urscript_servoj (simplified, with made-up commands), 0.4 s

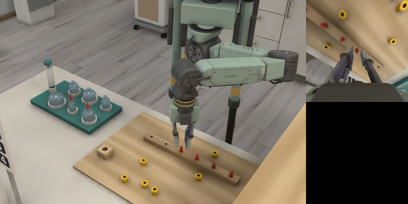R joints -59 103 76 110 73 98 107, 673 19 82, 0 0 -100, 34 -94 0, 21. Torso joints 618. Camera 1576 190 883, -78 -23 -58, -28 96 0
servoj([-1.0350, 1.7965, 1.3287, 1.9121, 1.2723, 1.7171, 1.8648])
rq_move(210)
set_torso([0.618])

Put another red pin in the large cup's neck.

servoj([-1.0347, 1.7936, 1.3359, 1.9162, 1.2802, 1.7127, 1.8623])
